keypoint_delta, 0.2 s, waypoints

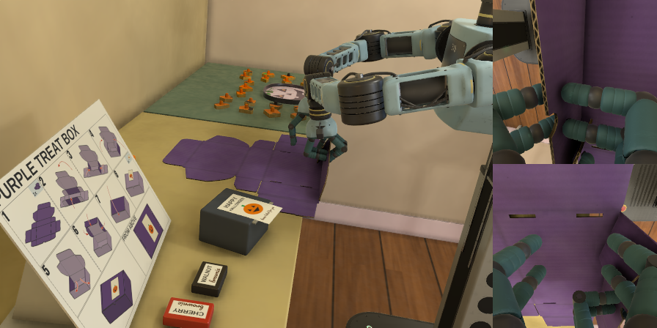R 225 502 1349, -4 98 -20, 98 0 -19, 63, tips 19 -40 131, 19 40 132, -19 37 131, -19 -40 131. L 263 523 1253, 21 98 -4, -96 21 18, 0, tips 19 -3 104, 19 -18 108, -19 -17 108, -19 -3 102. Base. Camera 1406, 3 40 92, 100 -8 0

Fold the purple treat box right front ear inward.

R500500500495501501504501499t500500500i500500500m500502500r500500500 L499502500501499500501499500t500495498i500515486m500516486r500492495 B500500500
